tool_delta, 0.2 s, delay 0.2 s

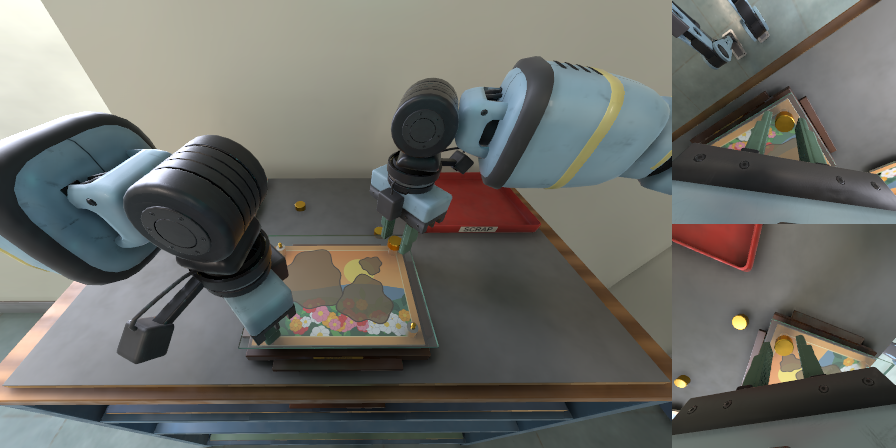R 106 314 287, 1 100 1, 57 0 -82, 34. L -99 316 140, -2 100 0, -71 -2 71, 34. Base. Head 0 44. Camera 395, 0 70 72, 100 0 0

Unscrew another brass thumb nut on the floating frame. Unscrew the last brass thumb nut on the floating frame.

R500500500500500573500 L500500500500500573500 B500500500 E499500
